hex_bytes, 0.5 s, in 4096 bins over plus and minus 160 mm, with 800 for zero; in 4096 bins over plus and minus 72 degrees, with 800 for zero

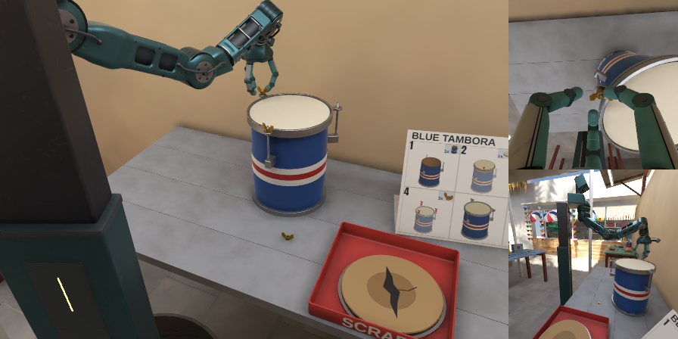R -9 502 1223, 0 100 0, 50 0 -86, 39, tips 0 -28 152, 24 14 153, -24 14 152. Base. Camera 831, -2 55 83, 100 4 0

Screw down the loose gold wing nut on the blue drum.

94773E7FB800800800BC4800800800800800800800800800800800800
